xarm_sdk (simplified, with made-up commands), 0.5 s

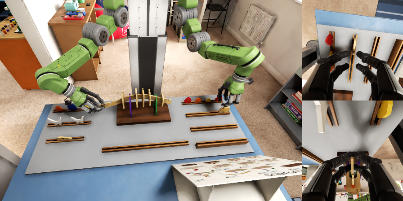R 455 -290 85, 0 65 -76, -100 0 0, 0, tips 18 -5 145, 18 4 145, -18 7 146, -18 -8 146. L 494 343 115, 0 -1 -100, 100 9 0, 17, tips 18 16 146, 18 -17 146, -18 -16 147, -18 17 146. Base. Camera 987 -115 698, -67 10 -74, 11 99 4
right.set_servo_cartesian([455.4, -290.3, 85.1, -179.8, 40.2, -89.9])
right.set_gripper_position(0)
right.move_thumb(18.4, -5.3, 145.1)
right.move_index(18.4, 4.1, 144.9)
right.move_middle(-18.4, 6.8, 146.1)
right.move_ring(-18.4, -8.5, 145.7)
left.set_servo_cartesian([493.5, 343.3, 115.0, -179.8, 0.4, 95.0])
left.set_gripper_position(117)
left.move_thumb(18.3, 16.5, 146.1)
left.move_index(18.4, -16.9, 146.4)
left.move_middle(-18.4, -16.2, 146.6)
left.move_ring(-18.4, 16.5, 146.4)
base.move(0.0, 0.0, 0.0)

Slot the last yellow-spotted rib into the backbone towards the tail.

right.set_servo_cartesian([455.5, -290.1, 85.2, -179.9, 40.3, -90.0])
right.move_thumb(18.4, 18.6, 130.7)
right.move_index(18.4, -29.3, 120.6)
right.move_middle(-18.4, -30.3, 119.8)
right.move_ring(-18.4, 26.5, 121.7)
left.set_servo_cartesian([496.0, 362.6, 94.0, -179.8, 0.1, 90.0])
left.set_gripper_position(118)
left.move_thumb(18.3, 16.2, 146.2)
left.move_index(18.4, -16.1, 146.8)
left.move_middle(-18.4, -16.6, 146.7)
left.move_ring(-18.4, 16.7, 146.4)
base.move(0.1, 0.1, 0.0)
